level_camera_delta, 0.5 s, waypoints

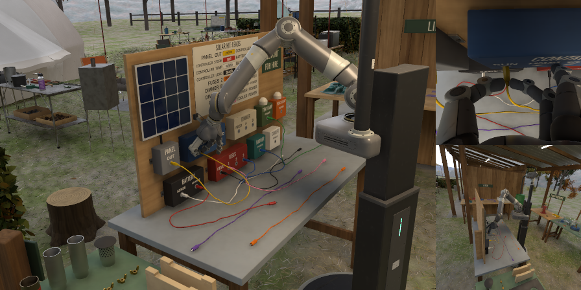R -103 628 1689, -36 87 32, 67 1 74, 6, tips 0 -18 157, 30 94 177, 0 11 162, -30 95 177. Base. Camera 851, -1 33 94, 100 4 0

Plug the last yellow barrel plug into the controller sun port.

R507495498500500500522t500492500i500530481m500514499r500524485
